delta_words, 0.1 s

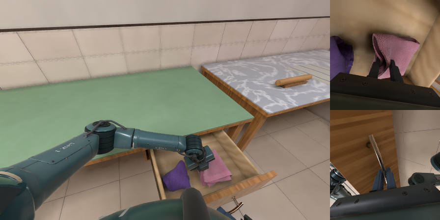R 198 569 106, -44 51 74, 16 85 -50, 9. L 173 572 277, 37 92 10, 88 -38 27, 26. Base. Camera 1273, 0 65 76, 100 0 0

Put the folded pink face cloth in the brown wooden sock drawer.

R left 1 up 1 tipaway 0 close 9 L left 2 up 3 near 1 open 8 B500500500
